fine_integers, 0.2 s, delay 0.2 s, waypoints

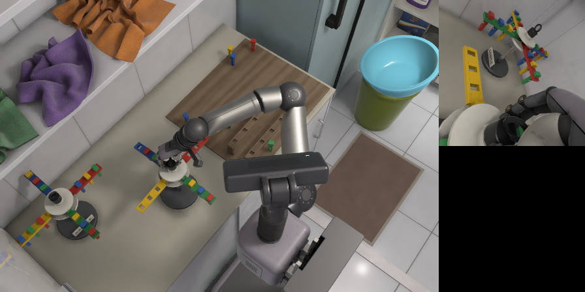R 448 -24 1010, -1 0 -100, 72 69 -1, 24, tips 13 20 104, 21 56 106, 5 56 105, -9 34 52. Base. Camera -102 329 2282, 32 -35 -88, -78 -63 -4
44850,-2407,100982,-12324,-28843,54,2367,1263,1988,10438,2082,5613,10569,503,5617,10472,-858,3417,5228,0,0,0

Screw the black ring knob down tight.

44825,-2386,101027,-18596,-25236,28,848,1396,3321,10051,1902,4638,10339,496,5016,10288,-859,3417,5071,2,-38,-1
